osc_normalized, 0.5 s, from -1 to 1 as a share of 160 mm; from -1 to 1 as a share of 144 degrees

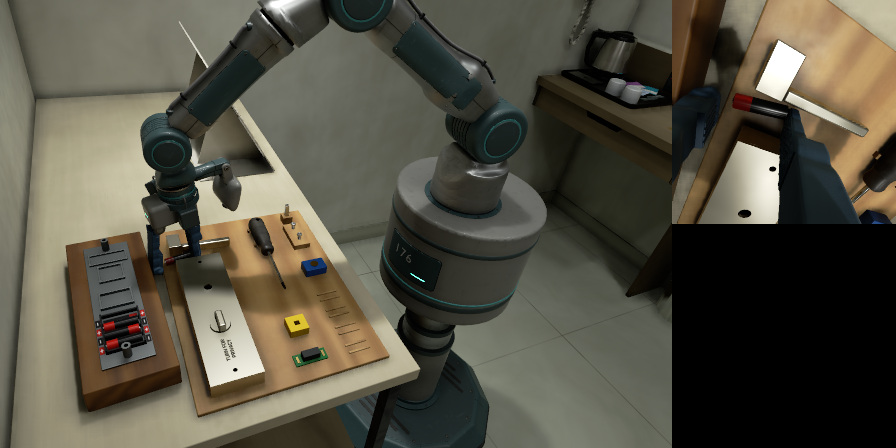R 588 -209 25, -11 1 -99, -99 7 11, 60. Base. Camera 881 483 658, -56 -58 -59, -77 63 11

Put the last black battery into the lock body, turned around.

[-0.001, 0.001, 0.000, 0.001, 0.001, 0.000, 0.56, 0.000, 0.000, 0.000]
